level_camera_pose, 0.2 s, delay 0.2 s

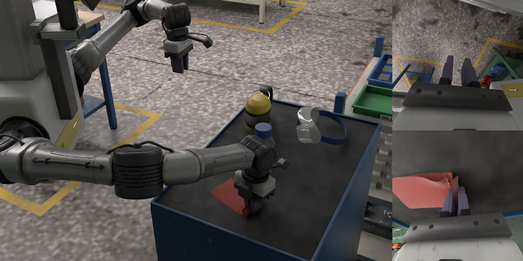R 107 848 939, -3 100 4, 71 5 -70, 8. L -87 658 1407, 0 100 0, -48 0 -88, 20. Base. Camera 863, -3 54 84, 100 5 0
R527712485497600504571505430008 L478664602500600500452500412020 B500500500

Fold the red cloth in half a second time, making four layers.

R526711486497600503571504430006 L478664602500600500452501412020
